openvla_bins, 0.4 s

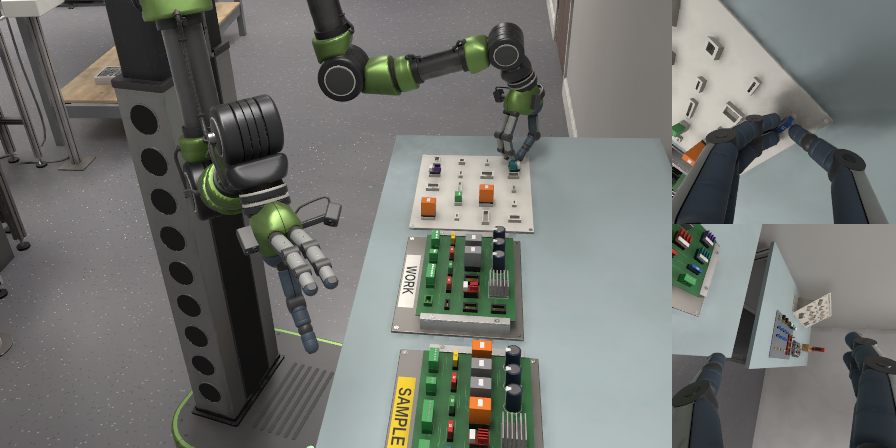R -26 100 824, 39 77 -49, 9 -57 -82, 126, tips 0 -75 146, 12 74 147, -12 74 147. L 388 -152 1576, -8 95 30, 88 -7 47, 9, tips 0 14 145, 12 -12 147, -12 -12 147. Base. Camera 787, -8 -84 -54

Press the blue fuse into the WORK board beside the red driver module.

128 128 128 128 128 128 255 128 128 128 128 128 128 128 128 128 128 129 127 128 128 128 19 128 128 128 128 128 128 128 128 128 128 128 128
